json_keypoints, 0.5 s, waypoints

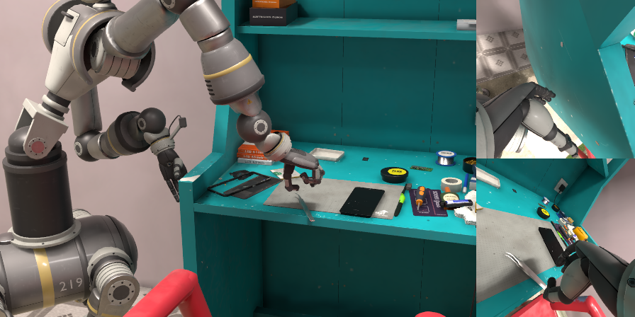R 516 -564 806, 12 -1 -99, 97 -21 12, 13, tips 14 21 91, 14 58 91, 5 36 62, -9 34 55, -18 33 49. L 356 -233 726, -15 -90 -41, -48 -30 83, 81, tips 13 10 103, 18 -89 104, 3 -89 105, -11 -90 102, -24 -88 86. Camera -229 -1834 1407, 39 86 -34, 90 -43 -3
{"right": {"points": [502.4, -562.7, 925.6, 500.1, -560.7, 804.5, 532.5, -567.8, 808.3], "thumb": [14.1, 21.1, 90.9], "index": [14.1, 57.9, 91.4], "middle": [5.2, 36.2, 62.3], "ring": [-8.6, 34.1, 55.1], "little": [-18.4, 33.3, 49.5]}, "left": {"points": [373.7, -124.7, 774.8, 331.6, -247.6, 767.2, 379.8, -217.8, 684.1], "thumb": [12.6, 10.3, 103.3], "index": [17.7, -89.0, 104.3], "middle": [3.3, -89.5, 105.3], "ring": [-10.6, -90.1, 102.1], "little": [-23.6, -87.9, 85.7]}}

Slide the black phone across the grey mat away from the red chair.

{"right": {"points": [393.4, -598.3, 900.2, 460.4, -603.0, 799.4, 485.0, -606.5, 821.4], "thumb": [14.2, 21.1, 90.9], "index": [14.1, 58.5, 91.8], "middle": [5.2, 36.2, 62.4], "ring": [-8.6, 34.2, 54.5], "little": [-17.8, 33.3, 48.8]}}
